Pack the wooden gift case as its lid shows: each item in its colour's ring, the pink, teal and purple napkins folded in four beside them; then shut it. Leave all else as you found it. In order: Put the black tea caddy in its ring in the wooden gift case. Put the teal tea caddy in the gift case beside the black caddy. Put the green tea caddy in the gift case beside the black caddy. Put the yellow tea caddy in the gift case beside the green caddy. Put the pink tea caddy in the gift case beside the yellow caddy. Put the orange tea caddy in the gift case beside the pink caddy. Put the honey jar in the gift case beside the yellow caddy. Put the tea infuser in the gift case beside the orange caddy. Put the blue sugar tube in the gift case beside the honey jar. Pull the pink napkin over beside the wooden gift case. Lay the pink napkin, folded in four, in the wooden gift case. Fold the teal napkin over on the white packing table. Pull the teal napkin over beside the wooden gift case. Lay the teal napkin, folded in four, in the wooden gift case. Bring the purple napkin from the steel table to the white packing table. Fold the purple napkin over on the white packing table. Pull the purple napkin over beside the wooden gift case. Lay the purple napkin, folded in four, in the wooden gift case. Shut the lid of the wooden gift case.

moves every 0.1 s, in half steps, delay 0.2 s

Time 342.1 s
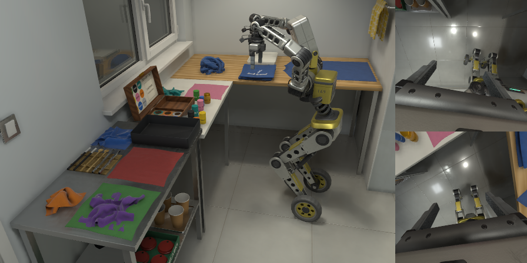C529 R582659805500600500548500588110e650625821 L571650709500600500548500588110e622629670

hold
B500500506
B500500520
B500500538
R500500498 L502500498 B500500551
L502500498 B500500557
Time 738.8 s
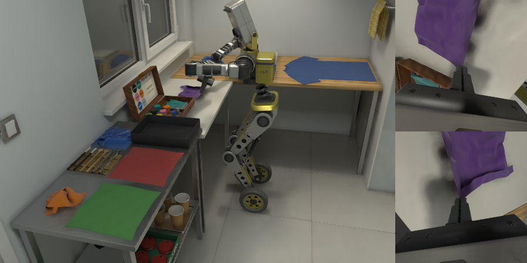C529 R508728860467594509409466525002e570665912 L494728808467594508591534476002e480662741

R533516493500500492500 L533518491496500493500
R527514494500500492500 L527514492496500493500
R523512495498500492500 L523510491497500495500
R521510495498500492500 L521508493498500492500
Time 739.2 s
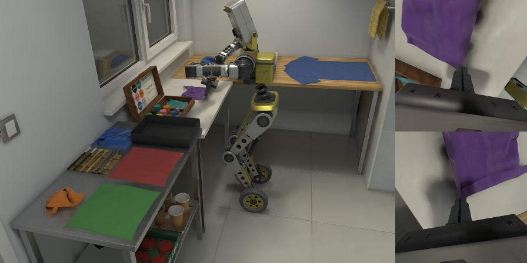C529 R515732858472596508408471525002e572666912 L501732807472596507593529475002e480665742

R521508495498500492500 L519508494498500492500
R520506496498500490528 L517506494496500493528
R518504496498500490500 L517504494496500491500
R516502497498500490500 L517502494497500488500
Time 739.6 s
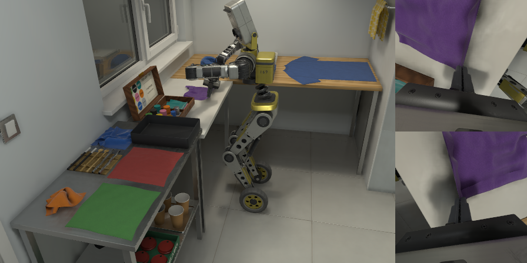C529 R519734857478597506406477525005e572667912 L505734805477597505594524475014e480667742

R515502495497500488500 L516502497497500488500
R515502495497500488514 L518502496497500488514
R517500494495500487500 L518500496497500486500
R519496494495500485500 L520498496497500486500
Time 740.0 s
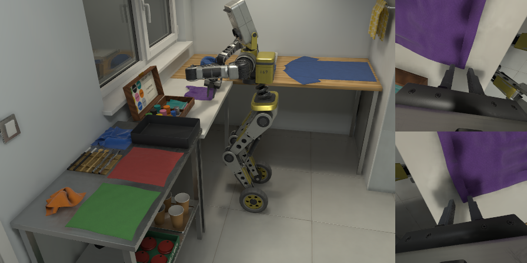C529 R522734857486599504405485526044e572667912 L508734804486599503596515475044e480668741

R518496496497500486500 L518496496495500487500
R516494497497500488500 L514494497495500489500
R507490496498500492500 L508488498498500492500
R502484500499500494503 L502484498499500494503
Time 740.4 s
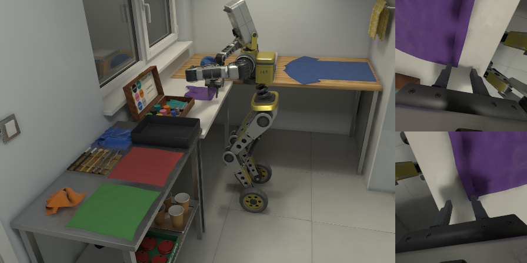C529 R526733856496600501404496526044e571666912 L512734804495600500597504474044e480669741

R498478500 L498478500499500496500e497482495
R494472501499500496500 L495470503499500496500
R492464502e494480501 L492464502
R490462502 L490464502
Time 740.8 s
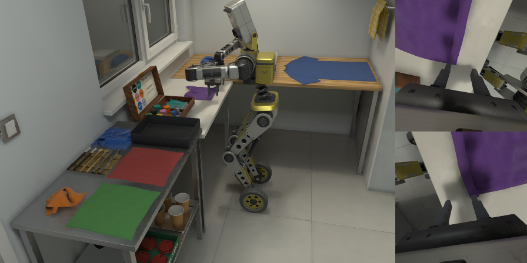C529 R526729856499600501403499526047e570665912 L512729804499600500597501474047e480666740

R494478501 L494478501
R498494500 L498494500
hold
hold
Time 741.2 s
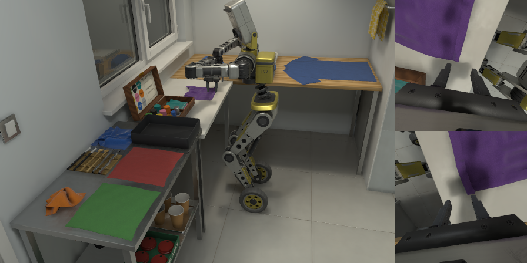C529 R525723856500600500403500526047e570662912 L511724804500600499597500474047e480663739

hold
hold
L498500500
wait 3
R488500501 L491500504
R473502500498500500500 L477502509
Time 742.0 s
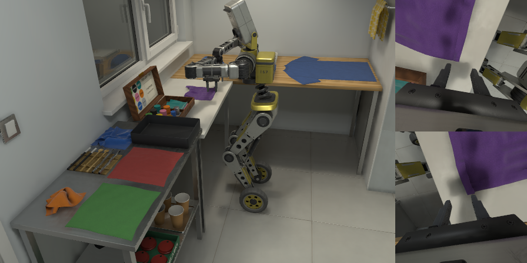C529 R525723856500600501403500526047e570662912 L510724804499600499597500474047e480663739

R456506497 L462504514
R442506496498502500500 L451506519
R429508495498500500500 L441508521
R425510496496500501500 L438510524
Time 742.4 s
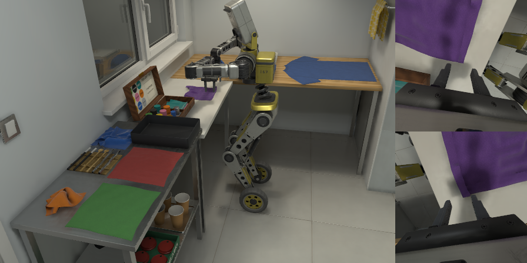C529 R518724855500600499403500526047e563662910 L504724806500600499597500474047e480664739

R427512495 L438512524
R431512494e451500480 L441514521
R442512496498500502500e459500480 L450514517
R455514500e470504484 L462514514
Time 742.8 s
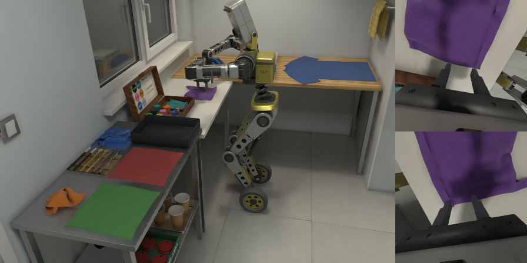C529 R501727854500600497404501526047e551663906 L491727811500600499597500474047e480666741

R471520500 L476518511
R482524500 L485524507
R485530499 L489530505
R487534499 L489532505
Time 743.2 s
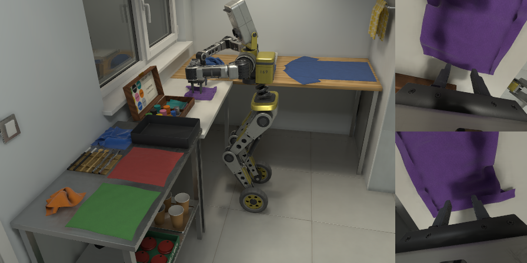C529 R493730854499600497404500526047e546665903 L483730814500600499597500474047e481668743

R492532500 L493532504
R496526501 L496528501
R498518502 L498520500
R501512504 L500516500
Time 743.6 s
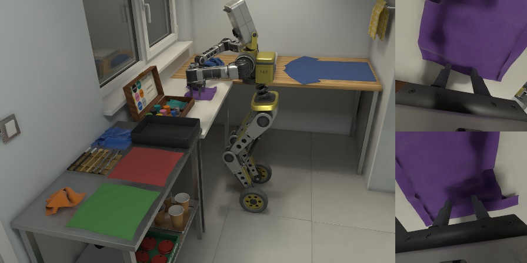C529 R490737854499600497404500526047e544668902 L481737815500600499597500474047e481672744

R502506508
R502502510500500500497 L500504500500500500497
R503502514500500500509
R503502516
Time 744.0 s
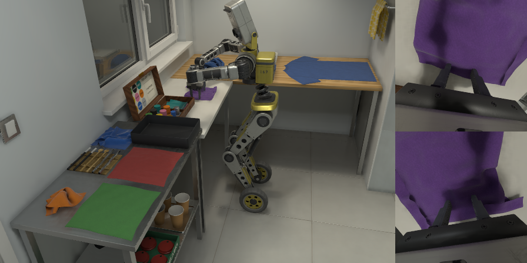C529 R490740855499600497404500526047e545669902 L481740815499600499597500474046e481673744

R506502519
R507502521
R505502523
R506502525 L500504498500500500503
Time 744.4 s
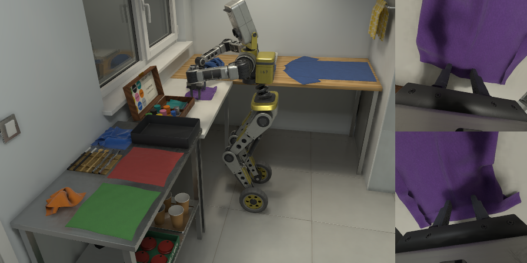C529 R491740858499600497404500526046e548669904 L481740815500600499597500474044e481673744

R508502527
R507502525
R507502525 L500504498500498500497
R506502525
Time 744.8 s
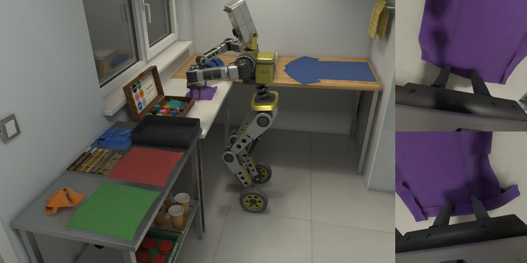C529 R493740864499600497404500526046e552668906 L481740815500600500597500474047e481673744

R506502525
R506502525
R507502521e509492504
R506502519 Le500496500
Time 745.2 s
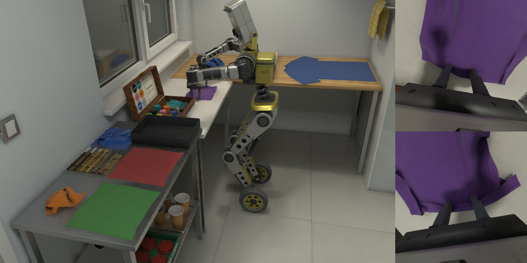C529 R494740869499600497404500526046e555668907 L481740815500600500597500475044e481673744

R504502518 L500504498498500500503
R503502514
R502502510 L500504498500500500500
R501502506 L500504498500500500497
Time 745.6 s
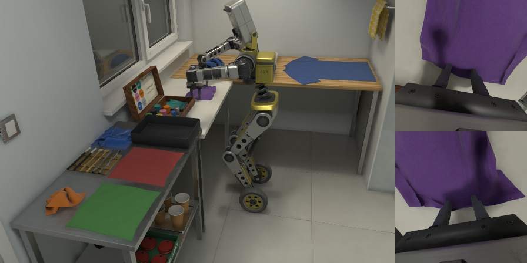C529 R495739873499600497404500526046e557666908 L481740815500600499597500475047e481672744

hold
hold
hold
hold
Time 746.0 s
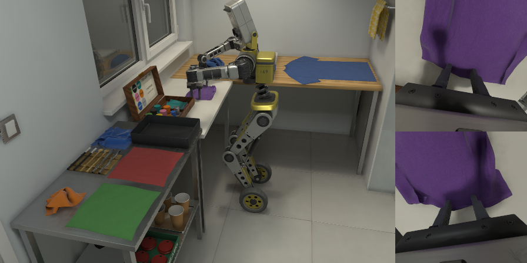C529 R495739874499600497404500526046e558666908 L481740815500600500597500474044e481672744

hold
R500502502502500500500 L498504498500500500503
R501502504504500499500 L498506498
R501502506 L500506498
R504502507504500499500 L500506498498500500497
R505502511
R503502514
